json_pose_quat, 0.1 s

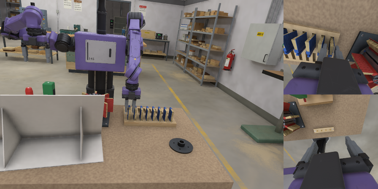R 370 -318 289, 0 0 -100, 0 -100 0, 94. L 516 165 79, -1 0 -100, -8 -100 0, 27. Base. Camera 1401 19 515, -91 21 -36, 18 98 10
{"right": {"position": [0.370, -0.318, 0.289], "rotation": [0.001, -1.000, -0.001, -0.001], "gripper": 0.094}, "left": {"position": [0.516, 0.165, 0.079], "rotation": [0.002, 0.999, -0.038, -0.006], "gripper": 0.027}, "base": [0.000, 0.000, 0.000]}

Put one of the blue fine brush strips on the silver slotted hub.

{"left": {"position": [0.515, 0.164, 0.079], "rotation": [0.002, 0.999, -0.039, -0.005], "gripper": 0.000}}
